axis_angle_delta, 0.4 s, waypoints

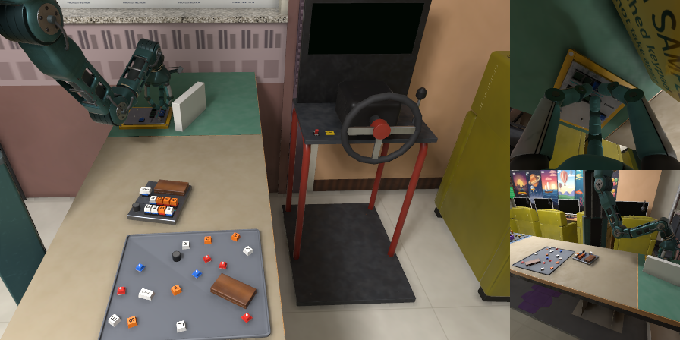R 470 296 852, 0 0 -100, -57 -82 0, 12, tips 0 -14 152, 13 7 152, -13 7 153. Base. Camera -61 -949 1495, 50 64 -58, 79 -62 1

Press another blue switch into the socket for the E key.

position: -0.1 -0.3 -0.3; rotation: -0.44 0.89 0.10 0.1; gripper: 0.0; thumb: 0.0 0.6 0.0; index: -0.5 -0.3 0.0; middle: 0.7 -0.4 0.0
base: 0.0 0.0 0.0
